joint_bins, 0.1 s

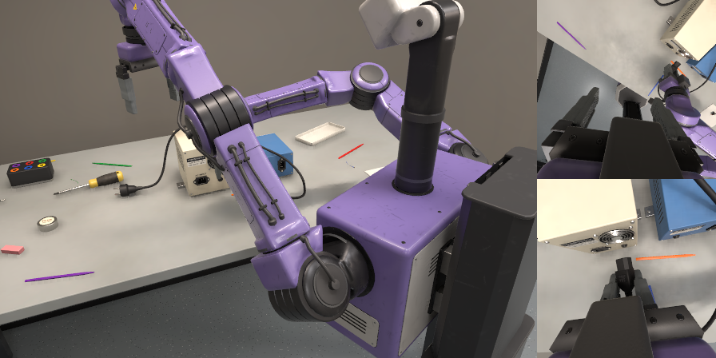R joints 120 8 70 79 -55 -95 121, 579 5 104, 40 -13 -91, -40 -91 -5, 28. L joints 143 0 20 29 51 -153 75, 556 188 356, 0 0 -100, 0 -100 0, 94. Torso joints 590. Base. Camera -250 614 647, 64 -59 -49, -69 -72 -4

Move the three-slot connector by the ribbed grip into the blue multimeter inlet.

131 126 122 130 137 117 127 1 128 128 128 128 128 128 128 255 128 128 128 128
